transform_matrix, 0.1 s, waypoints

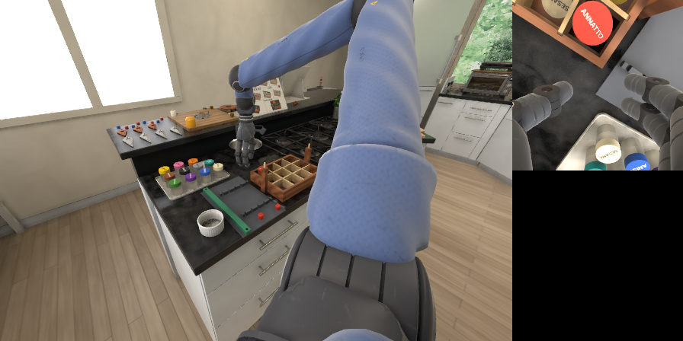R 555 -762 109, -1 0 -100, -18 98 1, 57, tips 0 -40 176, 15 39 178, -15 39 178. Base. Head -59 31. Camera 100 -85 543, 44 -73 -52, -86 -52 0
matrix: -0.983 -0.183 -0.011 0.555 -0.183 0.983 0.004 -0.762 0.011 0.006 -1.000 0.109; gripper: 0.057; thumb: 0.000 -0.040 0.176; index: 0.015 0.039 0.178; middle: -0.015 0.039 0.178
base: 0.000 0.000 0.000
head: -1.027 0.543

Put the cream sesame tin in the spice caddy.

matrix: -0.962 -0.273 -0.001 0.584 -0.273 0.962 0.005 -0.750 0.000 0.005 -1.000 0.108; middle: -0.015 0.040 0.178
base: 0.000 0.001 0.000
head: -1.024 0.545
